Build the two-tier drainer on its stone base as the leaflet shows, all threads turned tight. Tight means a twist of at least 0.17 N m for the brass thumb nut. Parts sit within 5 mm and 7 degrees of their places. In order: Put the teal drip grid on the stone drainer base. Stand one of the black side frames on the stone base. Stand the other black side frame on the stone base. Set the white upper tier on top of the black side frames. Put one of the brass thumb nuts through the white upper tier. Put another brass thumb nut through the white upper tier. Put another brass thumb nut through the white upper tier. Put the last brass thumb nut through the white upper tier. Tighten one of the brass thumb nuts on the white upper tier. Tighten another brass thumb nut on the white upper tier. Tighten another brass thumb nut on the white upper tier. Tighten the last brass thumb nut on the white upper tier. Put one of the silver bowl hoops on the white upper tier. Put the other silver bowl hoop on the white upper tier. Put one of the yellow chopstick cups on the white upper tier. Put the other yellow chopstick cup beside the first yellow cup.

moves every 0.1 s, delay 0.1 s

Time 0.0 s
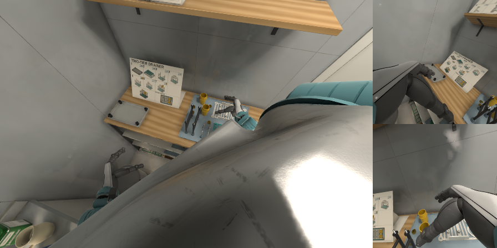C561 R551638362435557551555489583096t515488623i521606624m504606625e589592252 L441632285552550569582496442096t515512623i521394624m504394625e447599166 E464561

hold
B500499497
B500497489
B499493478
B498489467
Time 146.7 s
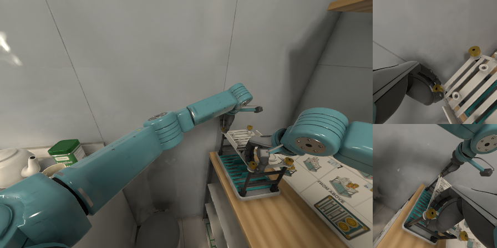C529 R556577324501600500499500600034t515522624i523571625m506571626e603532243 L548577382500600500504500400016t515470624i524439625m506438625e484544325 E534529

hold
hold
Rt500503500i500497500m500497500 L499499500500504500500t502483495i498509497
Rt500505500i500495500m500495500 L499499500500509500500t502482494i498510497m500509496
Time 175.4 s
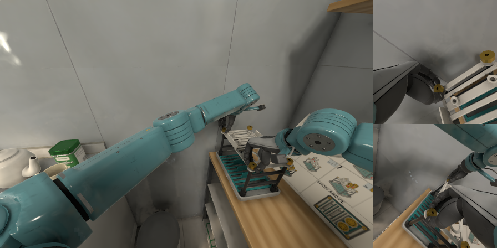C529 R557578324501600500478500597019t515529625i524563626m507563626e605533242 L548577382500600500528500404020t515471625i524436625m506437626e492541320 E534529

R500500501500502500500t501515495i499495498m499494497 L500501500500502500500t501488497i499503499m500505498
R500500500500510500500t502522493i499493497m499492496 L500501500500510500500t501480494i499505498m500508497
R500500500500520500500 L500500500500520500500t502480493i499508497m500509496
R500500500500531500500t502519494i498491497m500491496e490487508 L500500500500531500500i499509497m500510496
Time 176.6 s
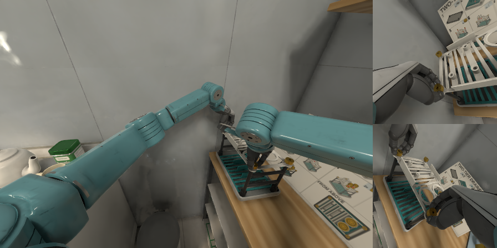C529 R557577324500600500587500549016t514531624i524562625m506563625e585526256 L548577382500600500416500446016t516469624i524436625m507438625e470548331 E534529

Rt504518494
hold
R500500500500500500500
Rt503514496i499494498m500493498 Lt500486496i499507498m499506497
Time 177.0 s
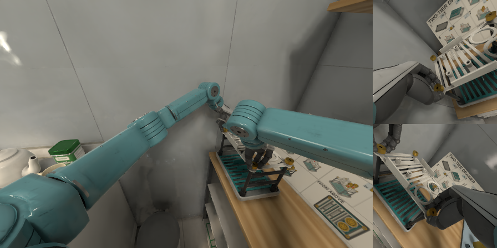C529 R557577324500600500594500535016t514531624i524562625m506563625e579527259 L548577382500600500408500460016t516469624i524436625m507438625e472547330 E534529

Rt501505499i500498499m500498499 Lt500495499i500502499m500502499
R500500500500499500500t500499500i500501500m500501500 L500500500t500501500i500499500m500499500
R500499500500498500500t500499500i500501500m500501500 L500499500500498500500t500501500i500498500
R500498500500495500500t500498500i499502500m500502500 L500498500500495500500t500501500i500498500m500498500
R500498500500488500500t500498500i500502500m500503500 L500498500500488500500t500502500i500497500m500497500
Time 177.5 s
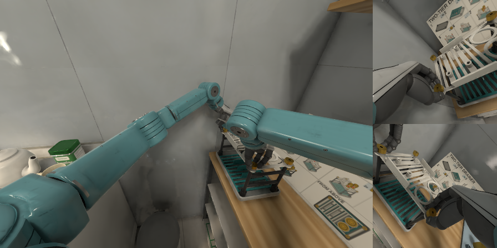C529 R556577324500600500593500536020t514529624i524564625m506564625e580527259 L548577381500600500409500459020t516471625i524435625m507437625e471547330 E534529

R501499500500478500500t500495500i500506500m500506500e518496490 L500499500500479500500t500505499i500494500m500493500
R501500500500464500500t501495500i500505500 L500500500500464500500t499507499m500493500
R501500500500451500500e538500476 L500501500500451500500t499505500i500497500
R500500500499445501500 L501500500500445500500
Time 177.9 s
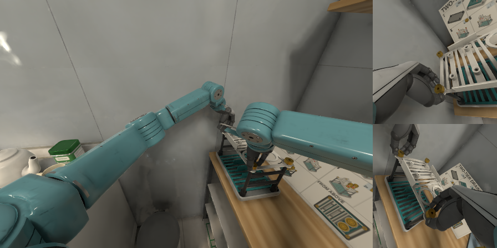C529 R557577324501600500577500564029t514525624i524569625m506569625e587526254 L548577382500600500426500432030t516475624i524430625m507431625e470548330 E534529

R500500500500445501500 L501499500500444500500
R500500500500449500500e528512477 L501499500501448500500
R500500499500454500500 L500500500501453500500
R500500500500464501500 L500499500500464500500
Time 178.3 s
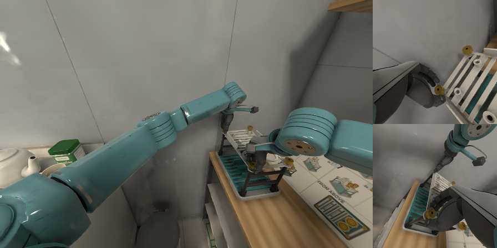C529 R556577324501600499509500600032t515523624i524570625m506570625e601530244 L548577382500600500495500400034t515478624i524429625m507429625e482545326 E534529

R501500501501481501500 L500500499500481501500
hold
hold
hold
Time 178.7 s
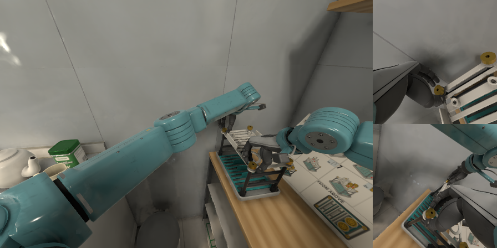C529 R557577325500600501476499597032t515523624i524570625m506570625e604533242 L548577382500600500528500404034t515478625i524429625m507429625e493541319 E534529

hold
R500502500t500503500i500498500m500498500 L500502500t500496500i500501500m500502500
R500503500t500506500i500496500m500495500 Lt500493500i500504500m500505500
R500502500499501500500i500496500m500495500 L500502500
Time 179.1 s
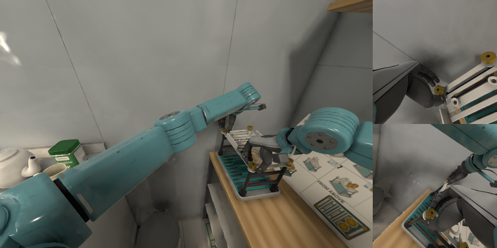C529 R557577325500600501477499597031t515523624i524570625m506570625e605533242 L548577382499600500528500404033t515478625i524429625m507429625e493541319 E534529

Rt500505500i500495500m500495500 L500501500t500495500i500504500m500505500
Rt500504500i500495500m500495500 L500501500500501500500t500495500i500504500m500505500
Rt500504500i500495500m500495500 Li500504500m500505500
R500500500500501500500t500501500i499500500m500499500 Lt500501500i500504500m500501500
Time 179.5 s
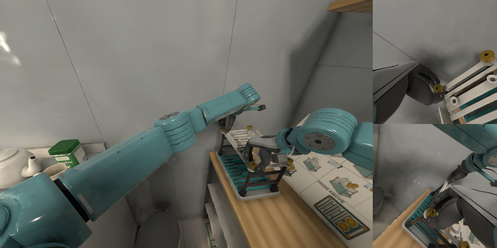C529 R557577324500600500477500597021t515529624i524565625m506565626e604533242 L548577382499600500528500404022t515471625i524433625m507435625e493541319 E534529

R500500500500503500500t501508498i499498499m500497498 L500500500500502500500i500504500
R500500500500510500500t502516495i499495498m500495497 L500500500500510500500t500495499i499500500m500502499
R500500500500520500500t502519493i499492497m499492496 L500500500500520500500t501486497i499502499m500506498
R499500500500530500500t502517494e490485507 L499500500499531499500t501483495i499504498m499507497
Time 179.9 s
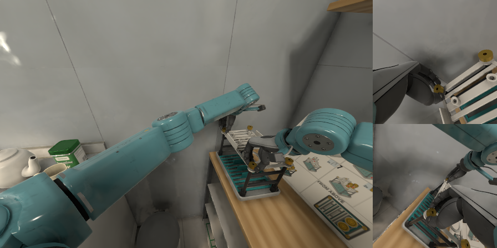C529 R557577324500600500481500598019t515530625i524564625m506563625e604533242 L548577382499600500525501403021t515472625i524437625m507436625e490542321 E534529

R499500500500538499500t502517494i499490497m499490496 L499500500499539500500t500486496i499506498
R500500500500542499500t503516495m500491497 L500500500500542500500t500486496i499507498m500507497e464507515
R500499500501543500500 L500500500500543500500t499486495i499508498m500508497
R500499500501543500500 L500500500499543500500t499484495i499509498m500509497
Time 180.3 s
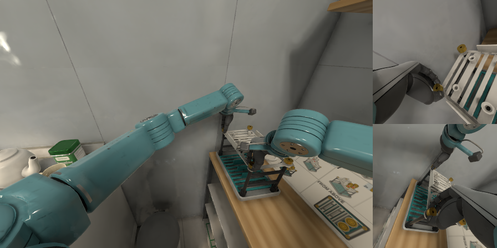C529 R557578324501600499534500594016t514532624i525563625m506562625e598527247 L548578382499600500470500405017t517468624i524436625m506437625e476547329 E534529

R500500501500543500500 L500500501499542499500t499483494
R500500501500543500500 L500500501500542499500
R500500500500540500500e466500519 L500500500500540500500
R500500499500525500500 L501500500500526500500
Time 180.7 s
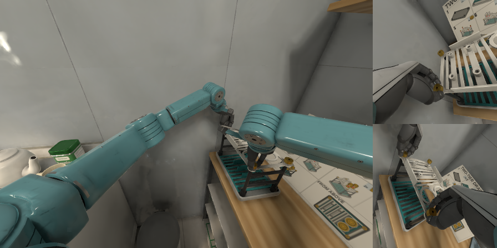C529 R557578325500600500583500555016t514531624i525563625m506562625e585527256 L548578382500600500420500440016t517468624i524437625m506438625e470548331 E534529

R501500499500510500500
hold
R500500500
hold
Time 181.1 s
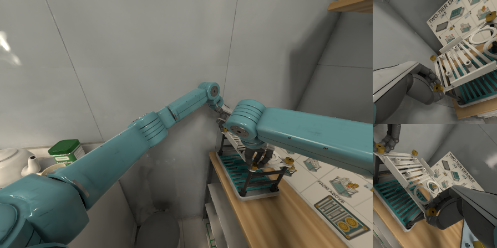C529 R556577324500600500594500535016t514531624i525563625m506562625e579526259 L548577382500600500409500460016t517468624i524437625m506438625e472547330 E534529

hold
R500500501
hold
Lt498482494
L500500500500501500500
hold
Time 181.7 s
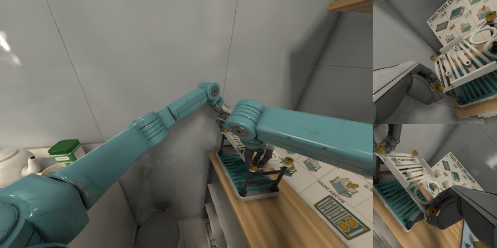C529 R556577324500600500594500535016t514531624i525563625m506562625e579526259 L548577382500600500409500460016t516468624i524437625m506438625e472547330 E534529

hold
Rt502509498i498495499m500496499 Lt499491498i499504499m500504499
R501499500500499500500t500499500i500499500m500499500 L500500500500499500500t501500500i500500501m500501500
R501498500500498500500i500501500m500501500 L500499500500497500500t500501500i500499500m500499500
R500498500500495500500t500499500i500502500m500502500 L500498500500495501500t500501500i500498500m500498500
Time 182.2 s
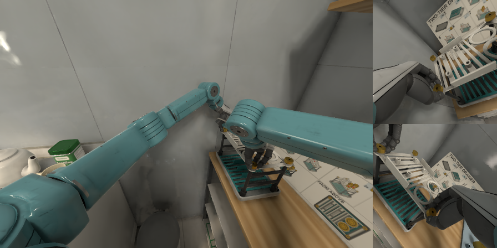C529 R556577324500600500594500535017t514531624i525563625m506562625e579526259 L548577382500600500408500460017t516469625i524437625m506438625e471547330 E534529

R500498500500488500500t500499500i500503500m500503500 L500498500500488501500t500501499i500498499m500498499
R500499500500479500500t500498500i500503500m500503500 L500498500500479500500t500502500i500497500m500497500
R500499500500465500500t501495500i500505500m500506500 L500500500500465500500t500506500i500494500m500494500
R500500500500453500500t501495500i499504500e538501476 L501501500500453500500t499505500i500496500
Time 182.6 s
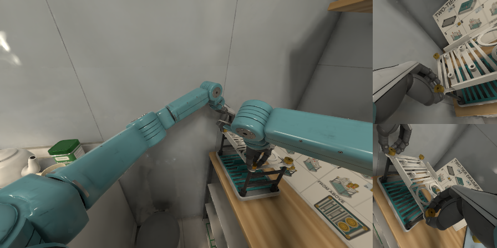C529 R557576325500600500586500551023t514528624i525566625m506565625e583526257 L548576382500600500417500444022t516472624i524434625m506435625e470548330 E534529

R501500500500447500500 L501500499500447500500
R501500500500445500500e536509473 L501499499501445500500e530488489
R500501500500448501500 L500500500501448500500
R500500500500453501500 L500499501501453500500i499500500
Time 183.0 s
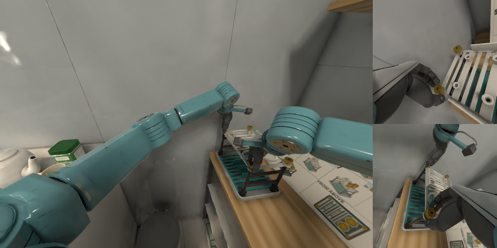C529 R557577325501600500529500596032t515523624i524570625m506570625e598528247 L548577381499600500476499403032t515477624i524430625m506430625e477546328 E534529

R500500500500463500500 L500500500500462500500
R501499501500480500500 L500500499500479500500
R500500500
hold
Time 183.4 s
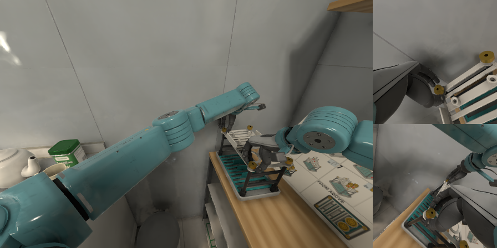C529 R556576325501600500477500597032t515523624i524570625m506570625e604533242 L548577382500600500528500404032t515477624i524430625m506430625e492541320 E534529

hold
hold
hold
hold
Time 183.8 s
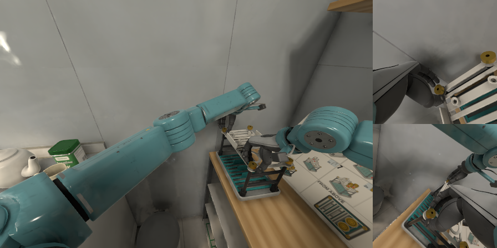C529 R556576324501600500477500597032t515523624i524570625m506570625e604533242 L548577381500600500528500404032t515477624i523430625m506430625e493540319 E534529

R500501499
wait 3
R500501500t500505500i500496500m500495500 L500501500t500495500i500504500m500505500
R500502500t500506500i500495500 L500502500
Rm500495500 Lt500495500i500505500m500505500
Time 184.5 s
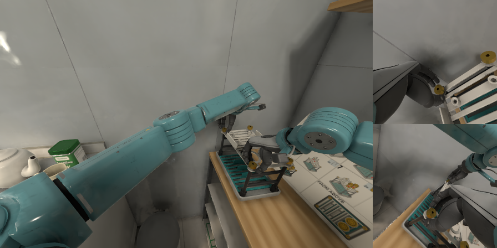C529 R556577324501600500477500597032t515523624i524570625m506570625e605533242 L548577381500600500528500404032t515477624i523430625m506430625e493541319 E534529

Rt500505500i500495500m500495500 L500501500500501500500t500496500i500505500m500505500
R500500500500501500500t500504500i500495500m500495500 Lt500496500i500505500m500505500
Rt500499500i500495500m500499500 Lt500501500i500505500m500505500
Rt501504499i499499500m500498499 L500500500500501500500i500499500
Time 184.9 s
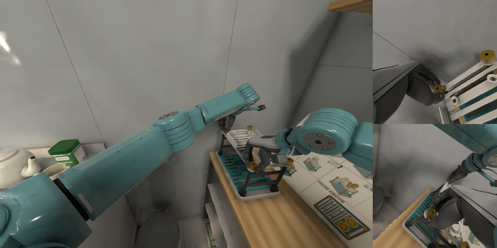C529 R556577324501600500478500597020t515529625i524564626m506564626e605533242 L548577382500600500527500404020t515472625i524436626m506437626e492541320 E534529

R500500500500502500500t501512497i499497499m500496498e499496500 L500500500500502500500t500492498i500503499m500503498
R500500501500510500500t502519494i499494497m500492496e498491500 L500501500500510500500t501483495i499505498m500504497
R500500500500520500500t502519494i499492497 L500500500500520500500t502482495i499508498m500505497
R500500500500531500500t502518494i499491497m500490496 L500500501500531500500t501487497i499507498m500505498
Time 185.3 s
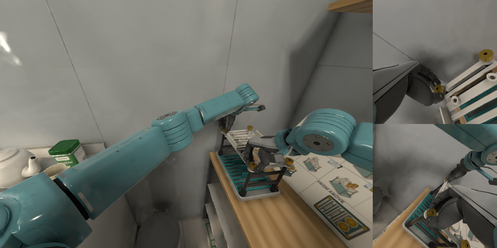C529 R557577324501600500481500598018t515530624i524563626m506563625e604532242 L548577382500600500525500403019t515472624i524437625m506439625e490542321 E534529

R500500500500539500500 L501500500499539500500
R500500500500542500500 L500500499499542500500e465508515
R500500501501543500500 L500500500500542500500t501487496
R500499501501543500500 L500500500500542500500
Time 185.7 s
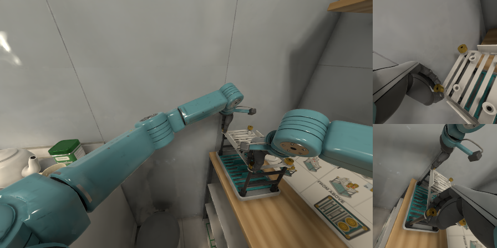C529 R557578324500600499535500594016t514531624i525562625m507563625e598528247 L548577381499600500470500405017t515470624i524437625m506439625e476546329 E534529

R500499500500543500500e467493521 L500500500499543500500t501486496i499508498m500506498
R500500500500543500500 L500500501499543500500i499508497
R500500500500540500500 L500500501500540499500t501484495i498509497m500507497
R500500500500525500500 L500500500501525499500t501483495i498510497
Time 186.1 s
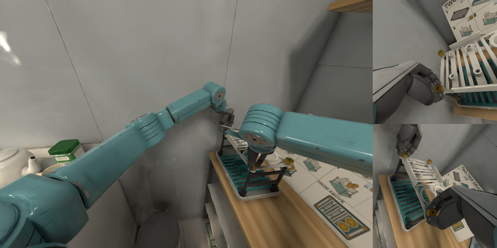C529 R557577324500600500583500555016t514531624i525562625m507563625e585526256 L548577382499600500420499440017t516470624i524437625m506439625e470548330 E534529

Rt504518495 L500500499501510500500
hold
hold
R500500500
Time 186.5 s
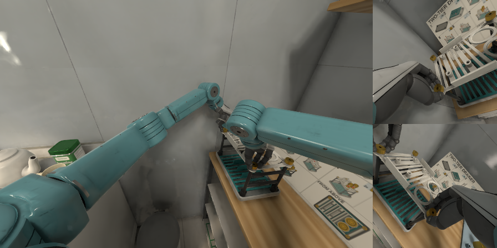C529 R556577324500600500594500535016t514531624i525562625m507563625e579527259 L548577382500600501408500460016t516470624i524437625m506439625e471547330 E534529

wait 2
Rt502509498i499496499m500495499 Lt500491498i499505499m500503499
Rt499500500i500499500m500499500 L500500500500499500500t500499500i500501500m500501500
R500499500500498500500t500499500i500501500m500501500 L500499500500498500500t500501500i500499500m500499500
R500498500500495500500t500499500i500502500m500502500 L500498500500495500500t500501500i500498500m500498500
R500498500500488500500t500499500i500503500m500502500 L500498500500488500500t500502500i500498500m500498500
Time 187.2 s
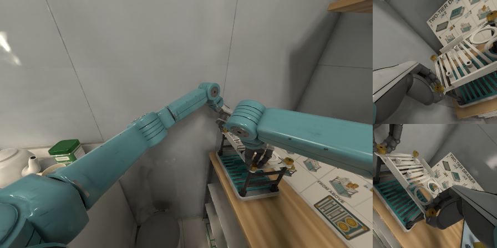C529 R557577324500600500593500537019t514529625i525562625m507563626e580527259 L548577381500600501409500459019t516471625i524436626m506438626e471547330 E534529

R500498500500479500500t500498500i500503500m500503500 L500499500500479500500t500502500i500497500m500497500
R500500500500465500500t501494499i500506500m500506499e529498483 L500500500499465501500t500506500i500495500m500493500
R501500500500453500500i499505500 L500500500499453500500t500505500
R501500500500447500500t501497500m500503500e539504473 L501499500500447500500t500503500e518492495
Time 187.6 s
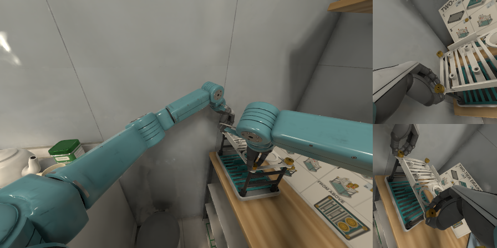C529 R556577324500600500577500564025t514526625i525566625m507567625e587526255 L548577382499600500426499433025t516474625i524433626m506434625e470548330 E534529

R500500500500445500500 L501500500501445500500
R500500499500449500500 L501499500501448500500
R501500500500453501500 L501500500501453500500
R500500500500463501500e512511490 L500500500500462500500
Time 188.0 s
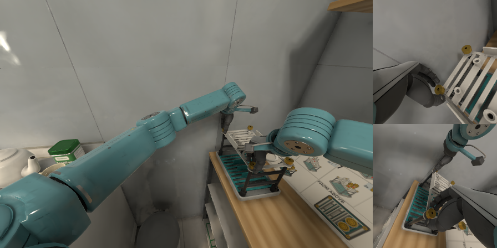C529 R556577324501600500520500598032t515523624i524570625m507570625e601529244 L548577382500600500485500401032t515477625i524430626m506430625e481544326 E534529

R500500501500480500500 L500500499500479500500
R500500500500493500500
hold
hold
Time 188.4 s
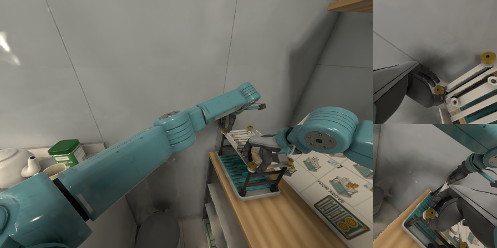C529 R556577324501600500476500597032t515523625i524570625m507570625e604532242 L548576381500600500528500404032t515477625i524430626m506430625e493540319 E534529

R500501500500501500500t500506500i500496500m500495500 L500502500t500494500i500506500m500505500
R500502500i500495500 Lt500493500
Rt500506500i500495500m500495500 L500502500i500507500m500505500
R500501500t500505500i500495500m500494500 L500501500500501500500t500494500i500507500m500506500
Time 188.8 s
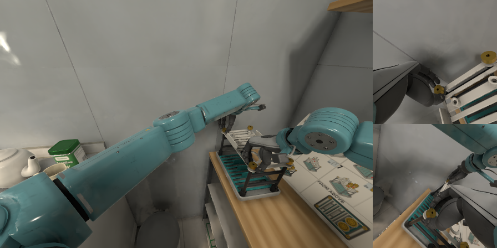C529 R556577324501600500477500597027t515526625i524568625m507568626e605532242 L548577382500600500528500404027t515475625i524432626m506432626e493541320 E534529

R500501500500501500500t500505500i500495500m500495500 Lt499500500i500502500m500505500
Rt500499500i500495500m500499500 Li500501499m500506499
Rt501508498i499498499m499497498 L500501500500501500500t500494498i499505498m500502499
R500501500500502500500t501515495i499496498m499494497 L500501500500503500500t501485496i499508498m500503498
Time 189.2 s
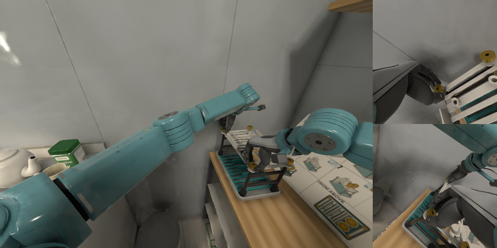C529 R557577324501600500478500598019t515528625i524563626m507563626e605532242 L548577382500600500527500404020t515473625i524437626m506438626e492541320 E534529

R500500500500510500500t502522493i498494497m499492496 L500500500500510500500t501483495i499509498m500504498
R500500500500520500500t502519494i499492498 L500500500500520500500
R500500500500531500500m500491496 L500500500499531500500m499506498e466508518
R500500501500539500500 L500500500499538500500i498509497
